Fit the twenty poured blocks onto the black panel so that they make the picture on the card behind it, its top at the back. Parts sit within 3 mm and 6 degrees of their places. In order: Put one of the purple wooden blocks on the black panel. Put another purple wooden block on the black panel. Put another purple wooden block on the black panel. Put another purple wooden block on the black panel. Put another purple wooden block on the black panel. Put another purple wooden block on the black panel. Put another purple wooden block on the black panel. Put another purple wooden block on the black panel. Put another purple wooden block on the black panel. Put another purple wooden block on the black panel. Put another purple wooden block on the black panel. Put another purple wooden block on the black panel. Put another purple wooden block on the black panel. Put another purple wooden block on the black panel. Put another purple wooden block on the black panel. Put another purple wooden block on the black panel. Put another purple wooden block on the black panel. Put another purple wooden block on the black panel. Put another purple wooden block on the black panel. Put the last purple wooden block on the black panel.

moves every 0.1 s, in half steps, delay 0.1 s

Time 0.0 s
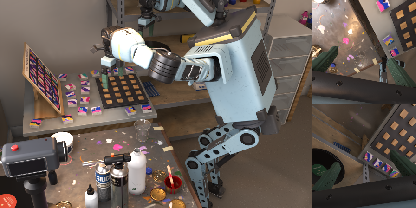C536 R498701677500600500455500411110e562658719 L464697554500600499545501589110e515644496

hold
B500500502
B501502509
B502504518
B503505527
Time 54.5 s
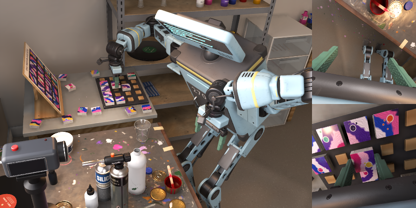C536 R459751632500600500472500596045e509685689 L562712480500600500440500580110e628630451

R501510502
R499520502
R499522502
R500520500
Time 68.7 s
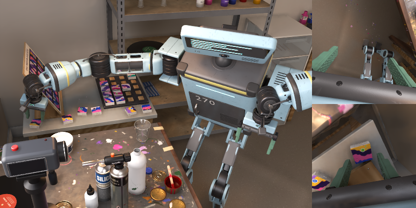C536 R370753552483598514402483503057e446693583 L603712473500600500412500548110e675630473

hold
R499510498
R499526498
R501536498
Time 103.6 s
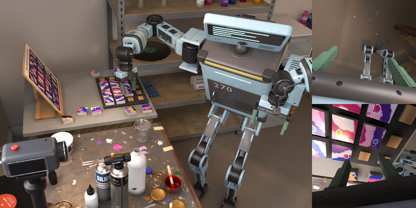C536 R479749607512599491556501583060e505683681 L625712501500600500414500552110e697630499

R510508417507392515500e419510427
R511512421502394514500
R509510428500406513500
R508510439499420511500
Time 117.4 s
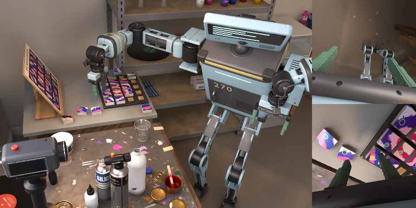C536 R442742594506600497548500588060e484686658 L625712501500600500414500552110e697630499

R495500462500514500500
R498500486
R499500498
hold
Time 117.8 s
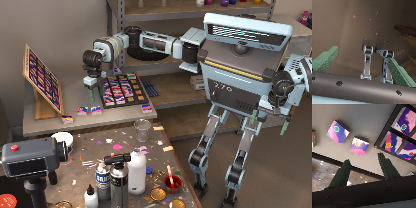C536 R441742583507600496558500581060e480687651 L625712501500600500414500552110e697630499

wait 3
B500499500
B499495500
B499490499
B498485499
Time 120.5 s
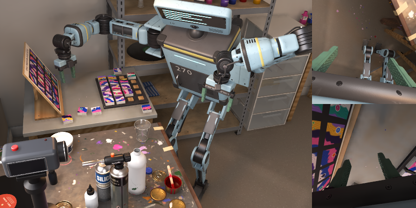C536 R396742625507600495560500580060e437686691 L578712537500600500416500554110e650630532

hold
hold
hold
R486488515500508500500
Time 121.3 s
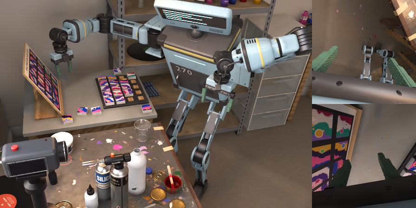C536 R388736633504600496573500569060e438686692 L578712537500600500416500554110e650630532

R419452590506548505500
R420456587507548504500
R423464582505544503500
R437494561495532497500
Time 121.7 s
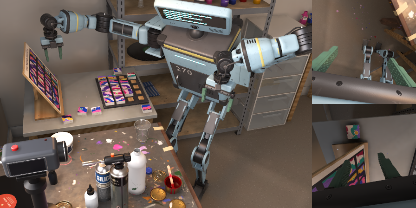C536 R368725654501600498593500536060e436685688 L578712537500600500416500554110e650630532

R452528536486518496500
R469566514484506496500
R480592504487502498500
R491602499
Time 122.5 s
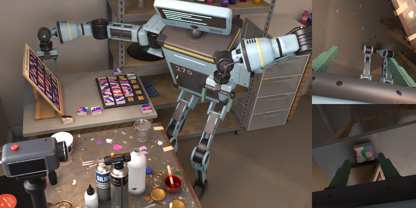C536 R360753659504599486596500527060e434691682 L578712537500600500416500554110e650630532

R500504500
R500500500
hold
R500502500
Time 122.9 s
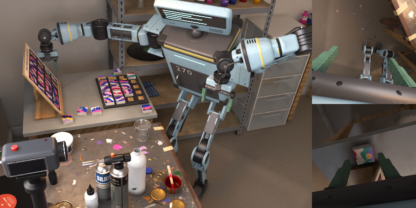C536 R361753659504599487596500528060e434691682 L578712537500600500416500554110e650630532

R500514500
R498528499
R498536499
R500534500500498500473
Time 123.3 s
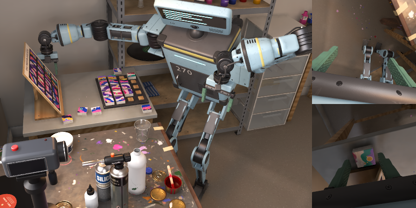C536 R360758659504599487596500527060e433693680 L578712537500600500416500554110e650630532

R500520500
hold
hold
R500496500
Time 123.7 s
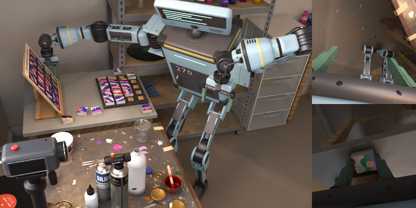C536 R360761659504599486596500528045e433694679 L578712537500600500416500554110e650630532

R500474500
R500448500
R501420502
R500402500
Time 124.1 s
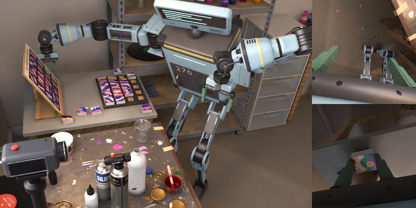C536 R360753659504599487596500528045e434692681 L578712537500600500416500554110e650630532

R501396504
R502400501502502499500
R513412500511502503500
R524430490521502506500
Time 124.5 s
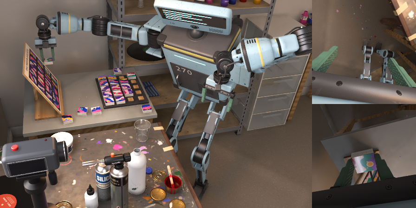C536 R361731659503599488596500527045e434687682 L578712537500600500416500554110e650630532

R543466462516510505500
R557504428504520501500
R566532409497526497500
R571546397491530497500
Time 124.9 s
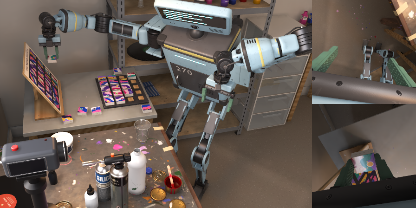C536 R371726649500600497598501518045e437685689 L578712537500600500416500554110e650630532

R573552392489532499500
R572552394489532499500
R566548402487530500500
R556542418489526499500
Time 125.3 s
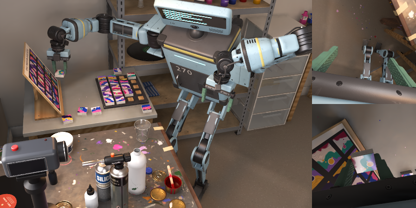C536 R386736627498600491600501495045e438686691 L578712537500600500416500554110e650630532

R539530444493518498500
R521520466496508499500
R508510485498504499500
hold
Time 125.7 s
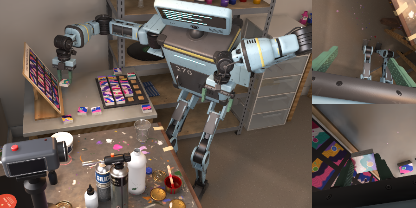C536 R394742617497599487599500484045e437687690 L578712537500600500416500554110e650630532

hold
hold
B501502499
B503505498
B504508496
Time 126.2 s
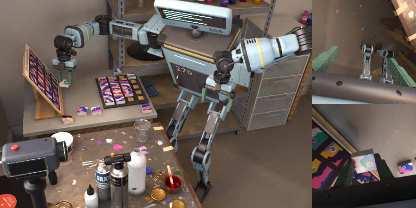C536 R394742617498599486598500483045e437687689 L578712536500600500416500554110e650630532

B506511495
R502498499 B508514493
B510517492
B511520490
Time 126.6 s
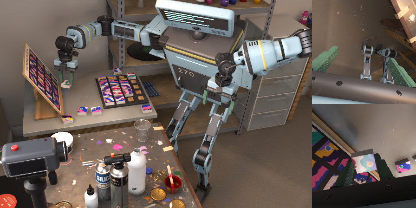C536 R397742614498599486598500481045e440687687 L579712531500600500417500556110e651630526

B513523489
B514525488
B516528487
B517530485
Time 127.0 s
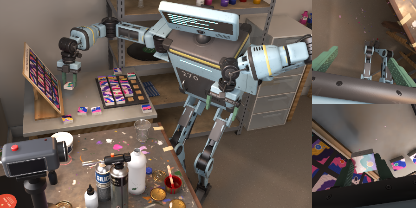C536 R401742610497599486597500478045e447687681 L581712521500600500419500558110e652630514

B518532484
B519533484
B520535483
B521536482
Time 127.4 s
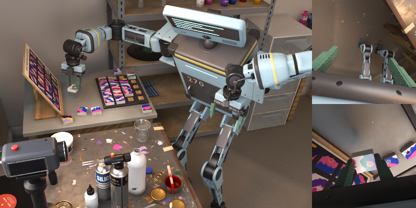C536 R408742604497599486596500473045e457687673 L583712506500600500422500562110e654630497

B522538482
B522538482
B523539481
B523539481
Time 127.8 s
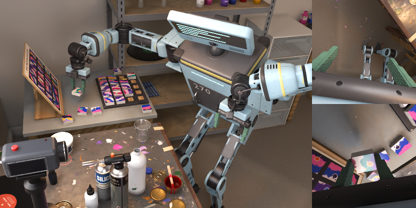C536 R415742596496599487595500468045e468687663 L584712489500600500425500567110e655630476

B523539481
B522539481
B522538481
B521537482
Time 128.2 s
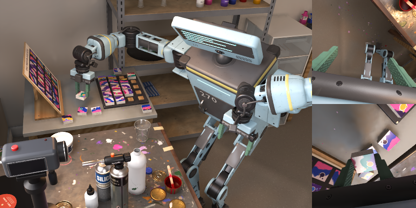C536 R422742588495599487593500462045e478687652 L585712471500600500429500571110e654630454

B521537482
B520536483
B520534483
B519532484
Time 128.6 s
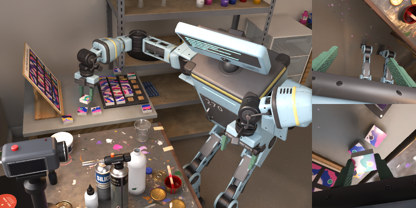C536 R428742580494599487591500457045e488687641 L584712454500600500433500574110e653630434

B517530485
B515528487
B514525488
B513523489
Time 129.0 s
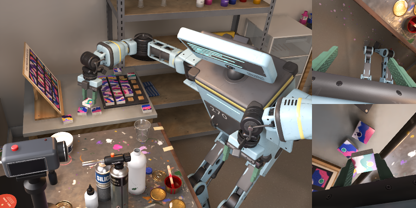C536 R432742573494599488589500454045e495687631 L583712441500600500436500577110e650630417

B512520490
B510517492
B508514493
B506511494
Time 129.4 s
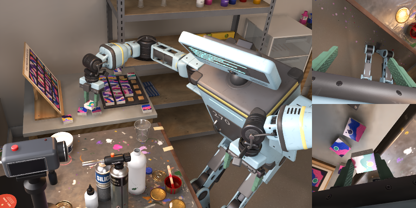C536 R435742569494599488587500451045e499687624 L582712432500600500439500579110e649630405

B505508496
B503505498
hold
hold
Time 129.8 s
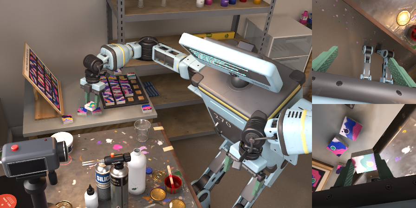C536 R436742567493599488587500450045e501687621 L581712429500600500440500580110e648630401

R502500506
R506498521500504500500
R513496542500510500500
R524496578500518500500
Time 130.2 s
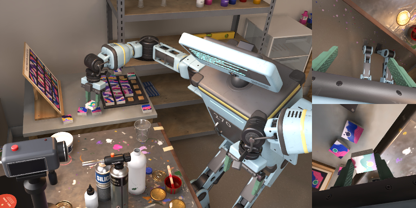C536 R437742572493599488585500447045e504686624 L581712429500600500440500580110e648630401

R534498609500524500500
R538502622500528500500
R540504622500528500500
R539508620500528500500e572478536
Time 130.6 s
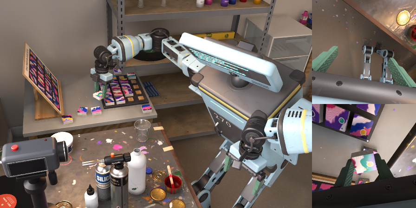C536 R444742593491599489575500433045e516680632 L582712430500600500440500580110e648630401

R537510620500526500500
R537512620500526500500
R538514622502528499500
R537514620502528499500e550490514
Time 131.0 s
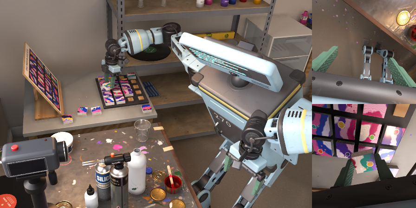C536 R452745623489599492557500418045e534674640 L581712429500600500440500580110e648630401

R537516620500528500500e543498512
R537518620500528500500e538502509
R536518619500526500500e531504507
R535518606500524500500e523508506
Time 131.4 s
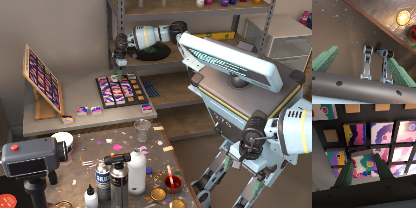C536 R459748646488599494542499409045e540674642 L582712429500600500440500580110e648630401

R528516590502520499500
R519512561502514499500
R511508534502508499500
R505504515
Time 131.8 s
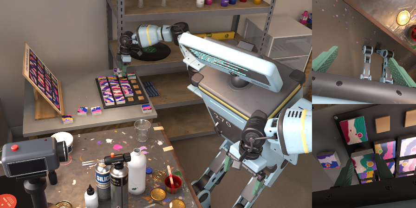C536 R464751663487599496529500404045e543676642 L581712429500600500440500580110e648630401

R503502503500502500500
hold
hold
R498510499
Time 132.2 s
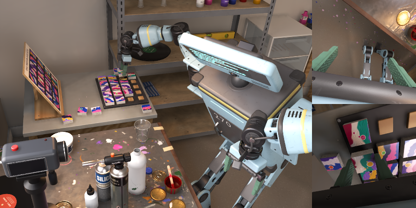C536 R465752664487599496528500404045e543676643 L581712429500600500440500580110e648630401

R496522499500502500500
R496524501
R500520500500502500500
R500518500
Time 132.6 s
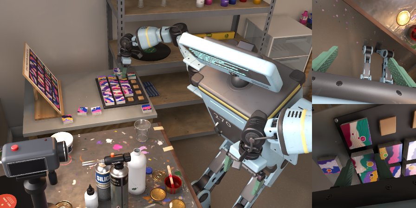C536 R464756664487599496527500404045e542677642 L581712429500600500440500580110e648630401

R500516500
R500510500
hold
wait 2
R500500500500500500510
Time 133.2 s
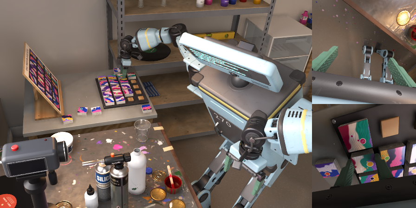C536 R464758664487599496527500404045e541678642 L582712429500600500440500580110e648630401

R501500502500500500503
R500498500
R501490498
R500482500e509502501
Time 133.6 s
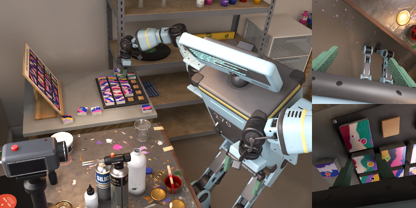C536 R464758664487599496527500404048e541678642 L581712429500600500440500580110e648630401

R500474500e509498501
R497470497500498500500
R490474480500490500500
R476484457501480498506
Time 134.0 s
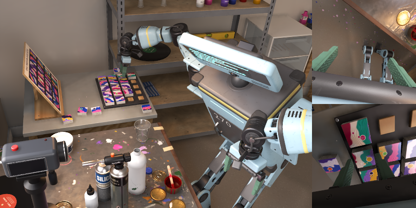C536 R464752663487599496528500404048e542676642 L582712429500600500440500580110e648630401

R457490421501464496500
R441492390503452495500e450506488
R435494378503446495500e438514483
R433496376503444495500e430518477
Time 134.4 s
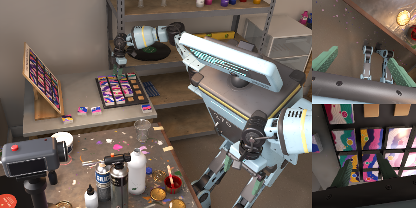C536 R454750644491599494554500416054e533677640 L581712429500600500440500580110e648630401

R433500378505444496500e422524472
R434504380505444496500
R435506378503444497500
R435508378503446497500
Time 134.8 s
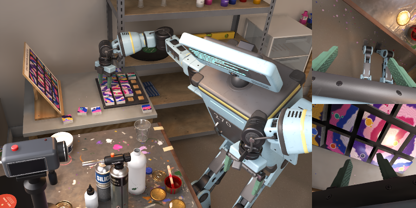C536 R442750621496600495581500442054e520681635 L581712429500600500440500580110e648630401

R436510380506446498500
R436510381506446498500
R442510392506450498500
R451510408504458501500
